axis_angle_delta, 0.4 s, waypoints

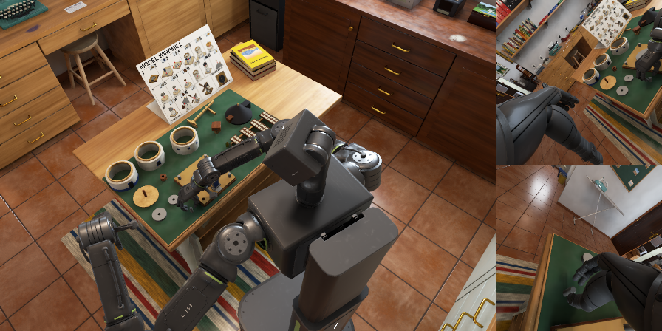R 444 216 48, 0 0 -100, 24 97 0, 21, tips 12 23 104, 20 56 105, 6 56 105, -8 34 55, -18 33 50. L 320 469 302, 0 0 -100, -100 0 0, 81, tips 13 10 103, 18 -89 104, 3 -90 105, -11 -90 102, -24 -88 86. Base. Camera -295 353 1226, 53 -29 -80, -51 -86 -3

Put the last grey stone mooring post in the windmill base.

right position: 0.0 -0.1 -1.4; rotation: -0.82 0.27 -0.50 0.1; gripper: 0.7; thumb: 0.0 0.7 0.0; index: 0.0 -0.8 0.0; middle: 0.0 -0.8 0.0; ring: 0.0 0.0 -0.1; little: 0.0 0.0 -0.1
base: 0.0 0.0 0.0
